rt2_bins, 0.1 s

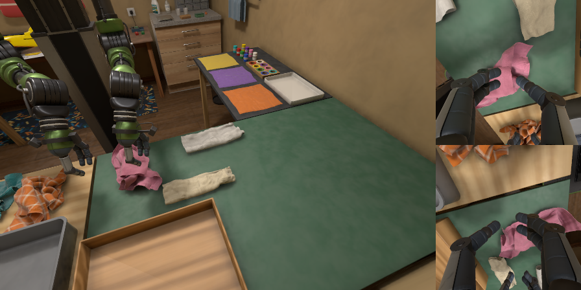R 564 48 128, 0 0 -100, -99 16 0, 26, tips 0 -22 145, 12 21 147, -12 21 147. L 580 224 120, 0 0 -100, 91 -42 0, 25, tips 0 22 145, 12 -21 146, -12 -21 146. Base. Camera 1090 342 600, -68 21 -70, 33 94 -4

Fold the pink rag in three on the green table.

0 133 136 126 128 128 126 203 128 128 128 128 128 128 128 128 128 139 132 128 128 128 130 204 128 128 128 128 128 128 128 128 128 128 128 128
